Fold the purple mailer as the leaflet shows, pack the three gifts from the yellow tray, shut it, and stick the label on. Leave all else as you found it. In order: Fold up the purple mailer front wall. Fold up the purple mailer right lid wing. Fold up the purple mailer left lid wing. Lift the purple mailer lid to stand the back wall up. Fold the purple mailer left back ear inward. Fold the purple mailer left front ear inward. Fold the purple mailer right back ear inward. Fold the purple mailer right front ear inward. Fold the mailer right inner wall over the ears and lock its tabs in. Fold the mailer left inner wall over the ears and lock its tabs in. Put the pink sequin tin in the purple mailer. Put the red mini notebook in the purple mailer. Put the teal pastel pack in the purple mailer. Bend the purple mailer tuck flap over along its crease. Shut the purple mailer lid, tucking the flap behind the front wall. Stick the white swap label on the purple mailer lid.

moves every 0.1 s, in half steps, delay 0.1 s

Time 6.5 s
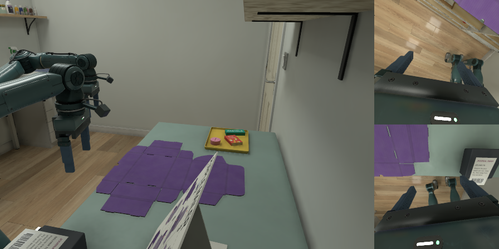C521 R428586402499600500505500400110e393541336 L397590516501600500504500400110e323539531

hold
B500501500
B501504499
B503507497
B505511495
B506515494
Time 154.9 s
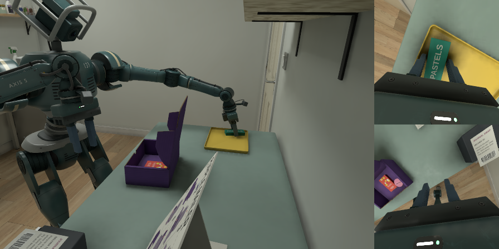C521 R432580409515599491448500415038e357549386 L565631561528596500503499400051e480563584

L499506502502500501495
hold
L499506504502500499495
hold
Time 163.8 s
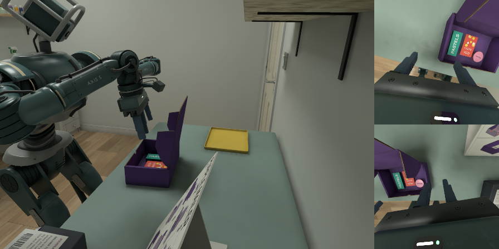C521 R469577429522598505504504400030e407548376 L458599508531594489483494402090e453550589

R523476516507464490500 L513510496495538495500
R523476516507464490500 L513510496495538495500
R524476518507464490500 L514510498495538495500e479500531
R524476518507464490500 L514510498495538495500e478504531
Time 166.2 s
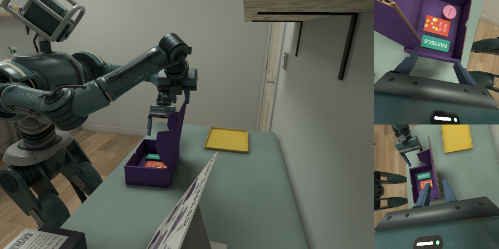C521 R495558454508579561599500488030e427549397 L472610502493584446401500512090e444559600

hold
hold
hold
R501514510 L499504498
R502528520 L498508494
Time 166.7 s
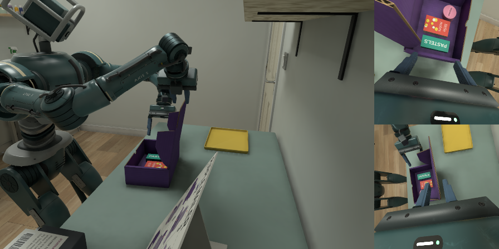C521 R495559454508579561599500488030e427549398 L472610502494584446401500512090e444559600

R503536526 L496512493
R503534524 L496510495
R503534524500498500500 L498510494
R502532522 L498510494
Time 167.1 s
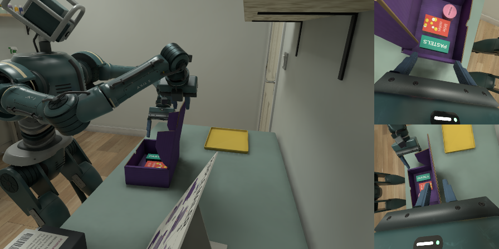C521 R495566460507579561599500489030e428553399 L471612501493584446401500512090e445560599

R502522514 L499514496
R502508506 L499516498
L498516501
L499522502
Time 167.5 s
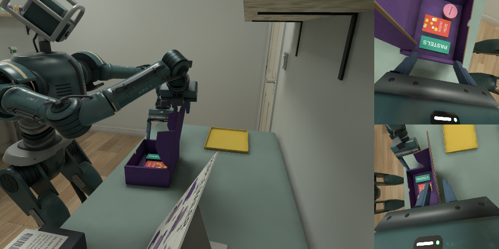C521 R495568462507579561599500489030e428555400 L471614500494583445401501512090e445561599

hold
L499522502
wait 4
R504500499
hold
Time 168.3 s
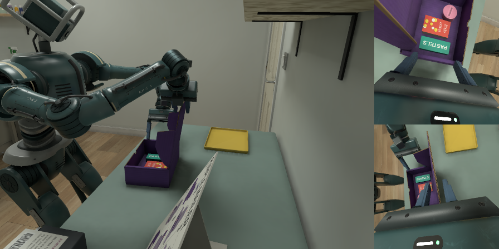C521 R496568462507579561599500489030e428555400 L471614500494583444401501512090e445561599

hold
hold
R502502499500500500470
hold
hold
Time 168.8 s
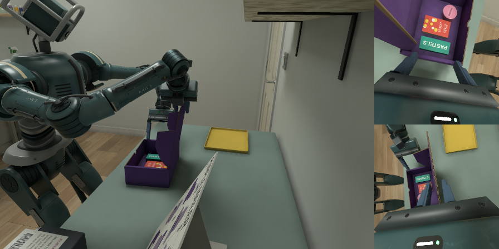C521 R496568462507579561599500489017e428555400 L471614500494583444401501512090e445561599

hold
hold
hold
R500500500500500492500
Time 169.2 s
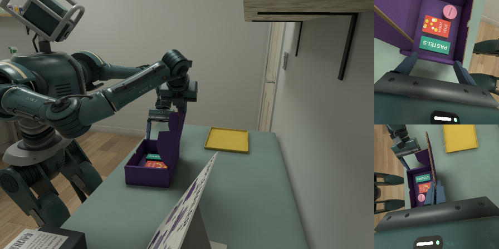C521 R495568462507579561599500489002e429555400 L471614500494583444401501512090e445561599

R490500501498500478500
R484502502495500466500e463516450
R484504502495500460500
R488506501495500460500
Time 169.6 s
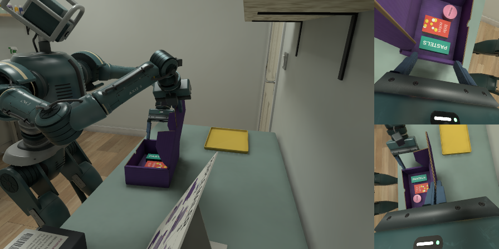C521 R492568462523577559597480489002e423558391 L471614500494583444401501512090e445561599

R490506501495500460500
R492508502495498458500
R494510502495498458500
R494510502493500460500
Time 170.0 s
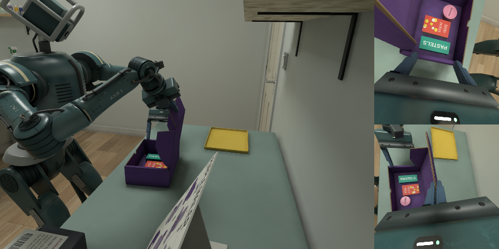C521 R489569462544569557587453490002e415563384 L471614500494583444401501512090e445561599

R494512502493500460500
R494512500493500460500
R494514502493500460500
R496514501493500460500
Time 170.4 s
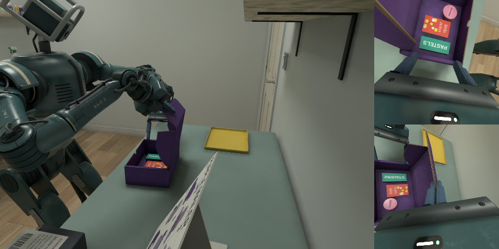C521 R487571463562556555570429491002e407568379 L471614500494583444401501512090e445561599

R496514501493500460500
R496516501493500460500
R498516501493500460500
R498516501494500462500
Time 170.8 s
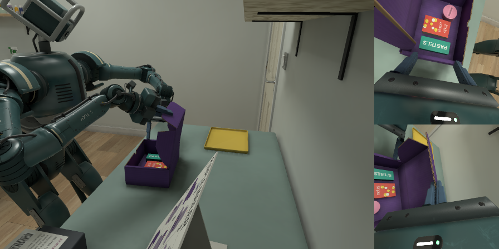C521 R485573463576537553546412494002e400575376 L471614500494583444401501512090e445561599

R498516501494498462500
R499516502493498460500
R501518502494498462500
R501518502494498462500
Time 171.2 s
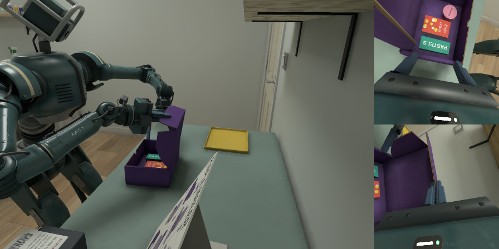C521 R484576463584515552519402497002e392586377 L471614500494583444401501512090e445561599

R502518501494498462500
R504514501494500471500
R504510501496500487500
hold
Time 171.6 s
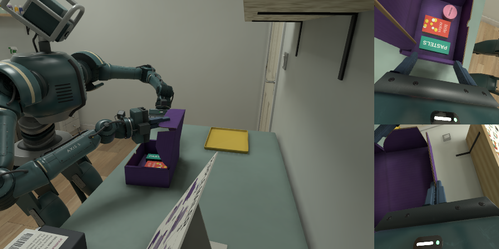C521 R484578463585498552498400500002e386596381 L471614500494583444401501512090e445561599

hold
R504504501498500501540
R504504501498500501540
R504504501498500501540
R504504501501500502540
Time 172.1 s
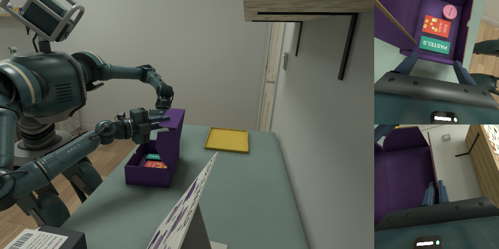C521 R484578463585498552498400500019e387596381 L471614500494583444401501512090e445561599

hold
hold
hold
hold
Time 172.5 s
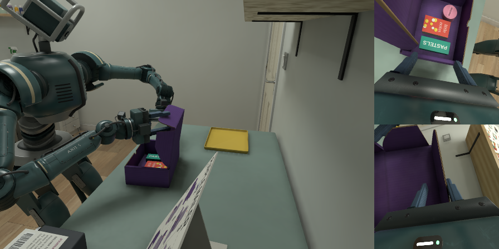C521 R484578463585499552499400500054e387596381 L471614500494583444401501512090e445561599

R499500498
R477490484499500502500
R455478471500502508500
R460468474502502520500
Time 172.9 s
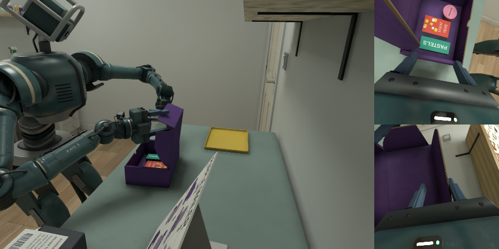C521 R481576461585500552500400500055e383592377 L471614500494583444401501512090e445561599

R477466486503504532500
R492462494502504537500
R496462499502504539500
R498460499502504539500
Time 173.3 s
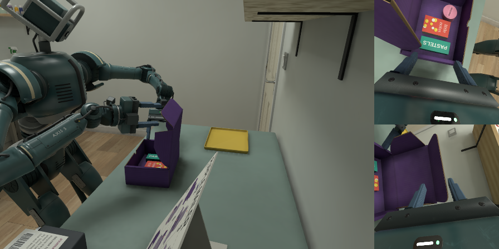C521 R476569458585518550522402499055e388577371 L471614500494583444401501512090e445561599

R498460501502504539500
R505462503502504539500
R510464506503504541500
R522474506503504541500
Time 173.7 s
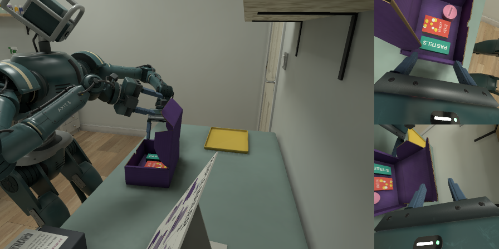C521 R476560458578541548548413497055e399566373 L471614500494583444401501512090e445561599

R534486509504504538500
R541498512504504538500
R541506512502504539500
R540508510502504537500
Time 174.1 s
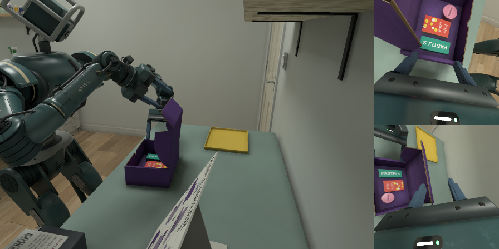C521 R482558460564560547571430493055e412560380 L471614500494583444401501512090e445561599

R542508509502504537500
R544508509502504539500
R544508510502504537500
R551508513502502531500
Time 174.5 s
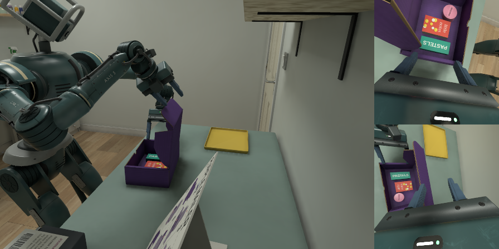C521 R491559462546576546587452491055e422554390 L471614500494583444401501512090e445561599

R558510513502502520500
R540508510501502510500
R518504503
hold
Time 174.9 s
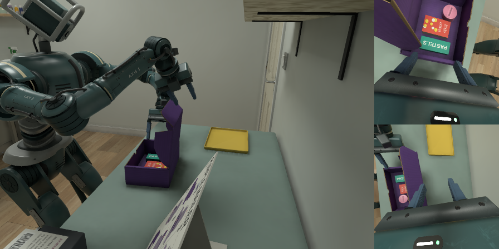C521 R499560465536581547593464490055e428552398 L471614500494583444401501512090e445561599

hold
hold
hold
R490508501
R478514502
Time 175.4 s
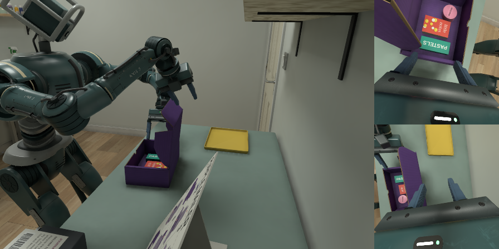C521 R499560465537581546593464489055e427553397 L471614500494583444401501512090e445561599

R471518502500502500500
R471518502
R458526505e480512474
R444534507
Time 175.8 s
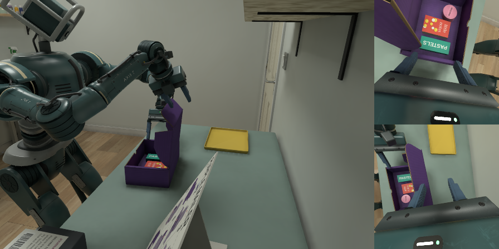C521 R492564466538580546592463488055e424556393 L471614500494583444401501512090e445561599

R438546509
R444556507
R450564508
R452566507
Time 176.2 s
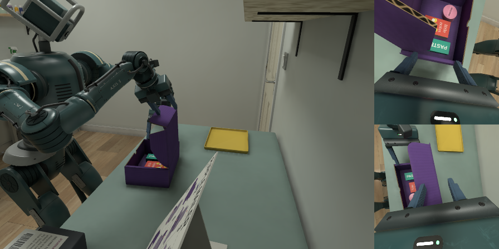C521 R480573467538580546592463488054e418562386 L471614500494583444401501512090e445561599

R452566507
R452566507
R454566507
R458570505
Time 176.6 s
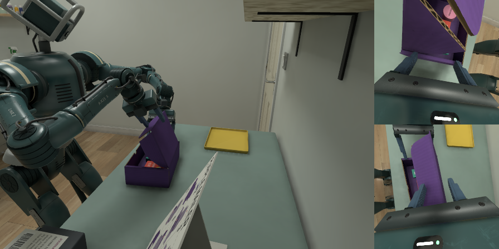C521 R469585468537580546592464488055e411569382 L471614500494583444401500512090e445561599

R464576506
R474578503
R480582503
R486580502
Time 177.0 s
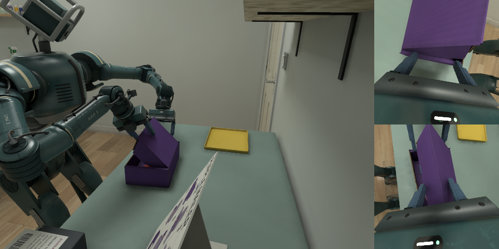C521 R461600469538580547592463488056e405576380 L471614500494583444401501512090e445561599

R488556501
R485530500e491504496
R482514501499500502500 Le505496495
R484510500
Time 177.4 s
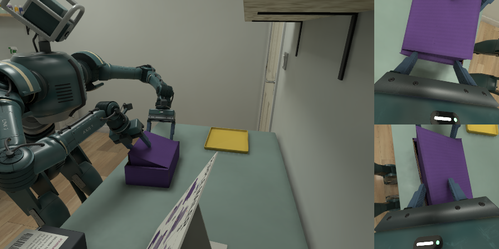C521 R457609470538580546592463488055e401579378 L471614500494583444401501512090e445561599

R488518501
R496526501
R502530499
R502530499
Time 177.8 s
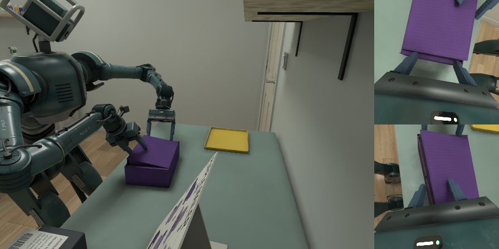C521 R454613470537580546592464489055e400580378 L471614500494583444401501512090e445560599

R504530499
R504528499
R502518499
hold
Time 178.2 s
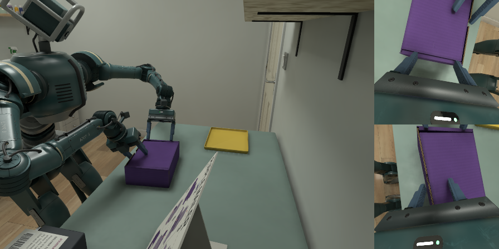C521 R455617470538580546592462489055e398582378 L471614500494583444401501512090e445560599

hold
R502470499 L499522502504500501460
R504426493499500504500 L499518502504500501460
R514402469499500496500 L503502510510500499460
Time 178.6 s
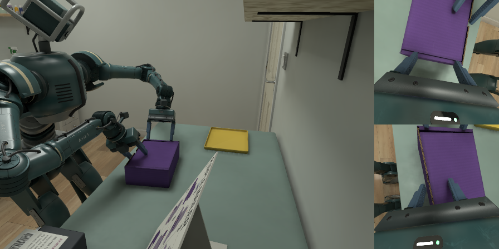C521 R455613470538580546592463488055e400579378 L471614500494583444401500512083e445560599

R523416440497502488500 L507482519516500500460
R528440415495504481500 L512460520516500498460
R531464402494504477500 L515452523516500498460
R535476395493504475500 L521454523516500498460
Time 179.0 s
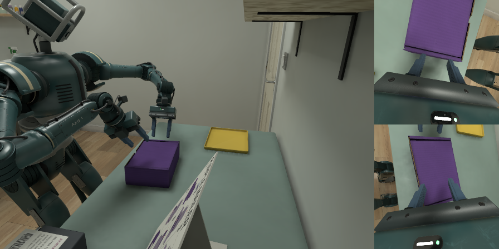C521 R459597456547577543588454488055e391570370 L472609504494588453401500512045e446556599

R534482391492504473500 L525458522516500498460
R517486389492504473500 L527460522516500498500
R495490393492504473500 L526464520514500498500
R465500404493504475500 L516478514510502499500
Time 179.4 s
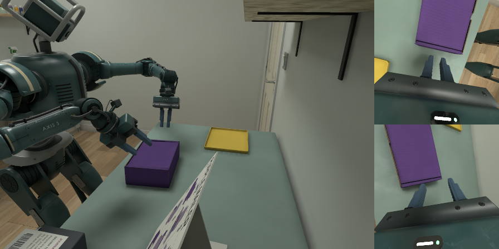C521 R465593433562569538577437488055e371563363 L478600509496593463401500512009e448551596

R438508413493504475500 L506492507
R424514421493504475500
R421514424493504475500
R421514426493502475500
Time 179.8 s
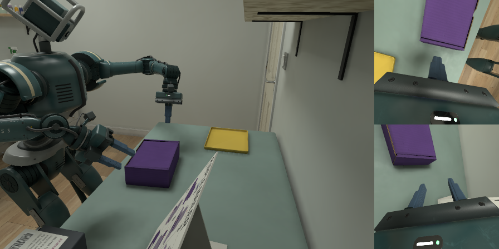C521 R452595415575558533563423489055e343544364 L479598510496594466401500513000e448550596

R419512427493502475500
R419514425493504475500
R419514427493504475500e429464545
R419514427495504474500
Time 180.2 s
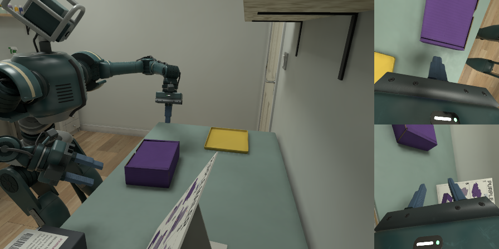C521 R436598399585544528548413492055e325532373 L479598510496594466401500513000e448550596

R421516424493504475500
R421516426493502475500
R419514425493502475500
R419514427495504474500
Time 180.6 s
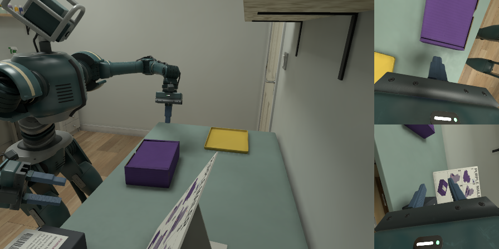C521 R419601383593529524531405496055e319528378 L479598510496594466401500513000e448550596

R421514426495504474500
R421514424493504475500
R426518427493504475500
R449538437497502480500
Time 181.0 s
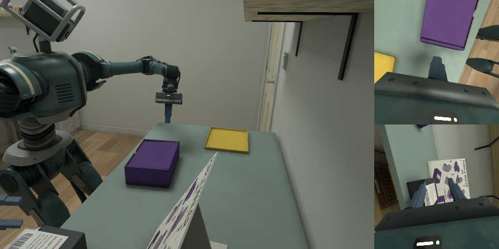C521 R402604367597513520513401500055e318533377 L479598510496594466401500513000e448550596

R475554449499500488500
R493540469498500494500
hold
R500502500
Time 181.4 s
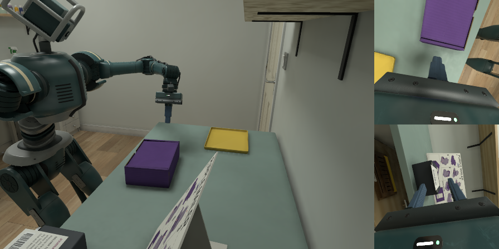C521 R397612358598505519505400501055e324541372 L479598510496594466401500513000e448550596

hold
hold
hold
hold
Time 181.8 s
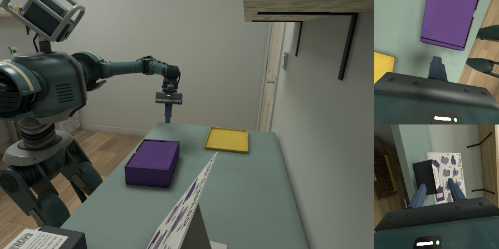C521 R397612358598505519505400501055e324541372 L479598510496594466401500513000e448550596

hold
R498500501
hold
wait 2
R516504504500500500475
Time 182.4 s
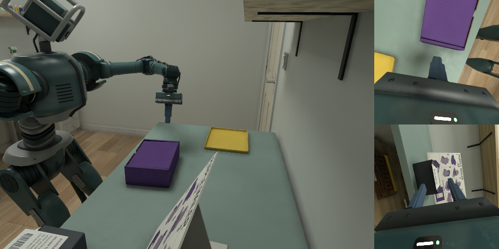C521 R396612358598505519505400501055e323541372 L479598510496594466401500513000e448550596

R529508508
R538508508
R538508508
R538506508500502500500
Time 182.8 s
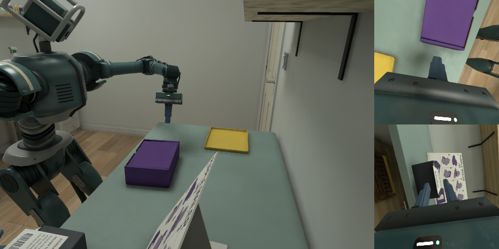C521 R403614360598505519505400501030e326543371 L479598510496594466401500513000e448550596

R535504507
R521502502
hold
hold
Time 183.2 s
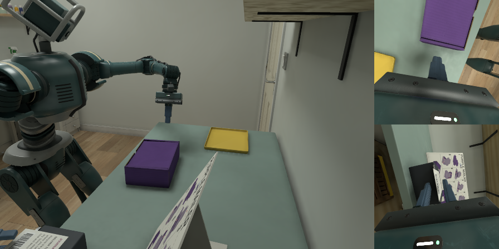C521 R408614360598505518505400501030e327544370 L479598510496594466401500513000e448550596

R500500500
R500500500500500500494
hold
hold
R500500500500500500494
